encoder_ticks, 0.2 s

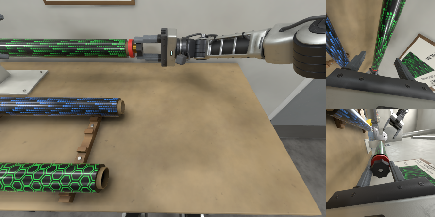R joints 92 13 -124 56 41 56 142, 565 80 150, 2 100 0, -10 0 100, 49. L joints 114 91 -98 98 -63 59 -99, 480 413 227, 65 -44 -61, 68 -2 74, 84. Torso joints 320. Base. Head 0 51. Camera 116 0 388, 63 0 -78, 0 -100 0
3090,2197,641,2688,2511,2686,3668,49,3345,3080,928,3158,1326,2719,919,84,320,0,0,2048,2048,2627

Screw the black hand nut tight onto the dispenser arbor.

3090,2196,639,2684,2513,2689,3688,63,3344,3079,928,3158,1326,2718,920,84,320,0,0,2048,2049,2626
